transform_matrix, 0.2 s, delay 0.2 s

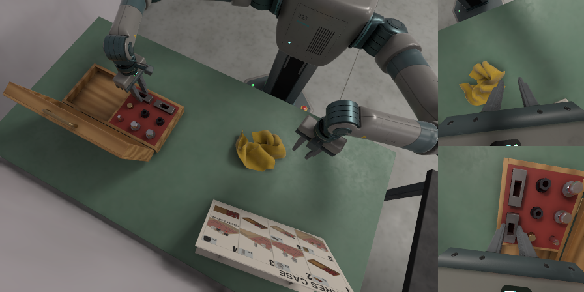R 609 -505 58, 0 0 -100, 100 -1 0, 32. L 568 146 140, 0 0 -100, 18 98 0, 40. Base. Camera 940 -21 900, -32 -12 -94, -46 89 4
right matrix: 0.005 1.000 0.001 0.609 1.000 -0.005 0.004 -0.505 0.004 0.001 -1.000 0.058; gripper: 0.032
left matrix: -0.984 0.175 -0.002 0.568 0.175 0.984 0.000 0.146 0.002 0.000 -1.000 0.140; gripper: 0.040
base: 0.000 0.000 0.000

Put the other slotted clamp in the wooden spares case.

right matrix: -0.003 1.000 0.001 0.608 1.000 0.003 0.002 -0.505 0.002 0.001 -1.000 0.055; gripper: 0.000
left matrix: -0.984 0.176 -0.001 0.567 0.176 0.984 -0.001 0.146 0.001 -0.001 -1.000 0.140
